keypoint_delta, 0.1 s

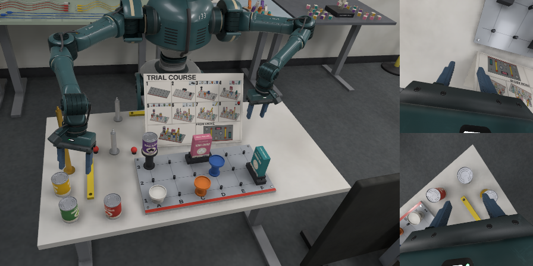R -291 769 679, -4 96 -27, -99 0 13, 72. L 337 793 1075, 0 100 1, -95 0 -30, 52. Base. Camera 934, 8 65 76, 99 -12 0

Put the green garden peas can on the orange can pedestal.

R498526483491486462492487470 L500500500 B500500500
